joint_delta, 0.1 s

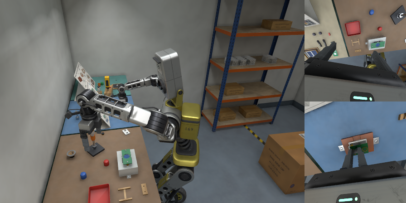R joints 90 57 -103 78 93 -78 -2, 499 -381 56, 0 0 -100, 39 -92 0, 15. L joints -4 135 14 84 135 -100 6, 364 416 397, 0 0 -100, 0 -100 0, 110. Torso joints 375. Base. Camera -14 1056 991, 15 -86 -49, -98 -18 2

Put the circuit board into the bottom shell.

R493494500491502502497494 B500500500
